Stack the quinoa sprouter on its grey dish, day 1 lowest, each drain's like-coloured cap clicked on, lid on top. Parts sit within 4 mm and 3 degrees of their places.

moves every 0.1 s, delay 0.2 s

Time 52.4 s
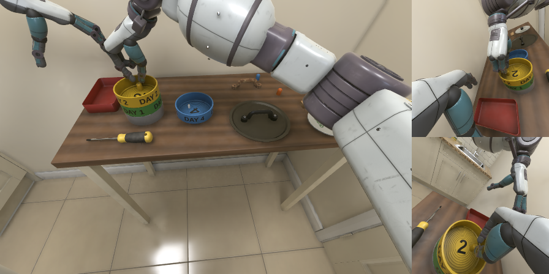C550 R441567371501600507402500518000t521544653i524571655m508554592e564543316 L396557381500600500422500437119t521530642i530354643m506354644e329530268

R500502501t500503500i501495500e502491500
R501503500500500500500t500503501e503492500
R500505500t500504500e502494500
R500507499t500504500e502498500
R500509500t500504499i500495499e501503500
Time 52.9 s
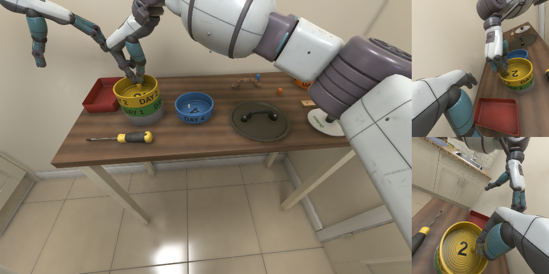C550 R441568371500600500402500519000t521548654i525566655m508554593e564537316 L396556380500600500422500437119t521530642i530354643m506354644e329530268

R500510500t501506498i501491497m501500497e501504500
R499513500m501500496
R499514501
R499517501m500500496
R499518501
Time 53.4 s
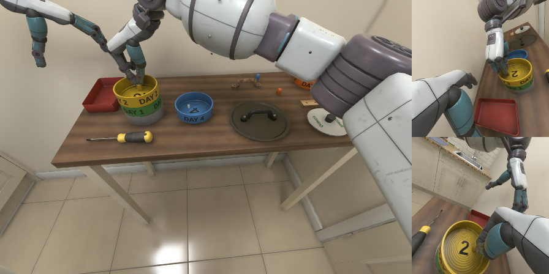C550 R441569371500600501402499519000t520549653i525565655m509554589e565537317 L396556381500600500422500437119t521530642i530354643m506354644e329530269

Rm500500497
R499518502
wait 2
R499515501
R499510501
R499501502
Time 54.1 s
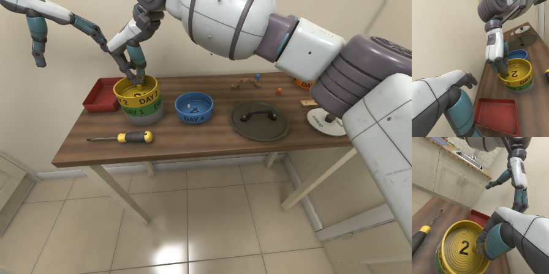C550 R441570371500600501402500519000t520549653i525565655m509554585e564537317 L396556381500600500422500437119t521530642i530354643m506354644e329530269

R499491501e500492500
R499480500i501493498e500479500
R500472499t501507498i501493498m500501499e502470499
R501475499t501508497i501492497m500501497e501476499
R501482500e498486500
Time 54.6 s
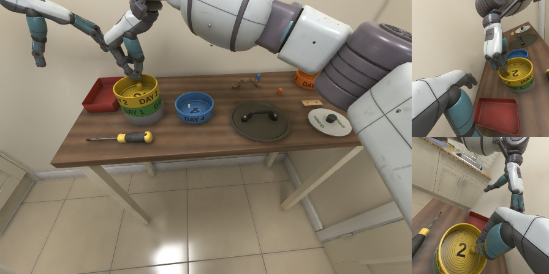C550 R441561371500600500402500519000t521549653i525564655m509555585e565529316 L396556380500600500422500437119t521530642i530354643m506354644e329530268

R500488501t502510497i502490497m500500497e498493500
R500494501t502511497m500500497e499496500
R500497500
Rt501504499i500496499m500500497
Rt501502499i500498499m500501500
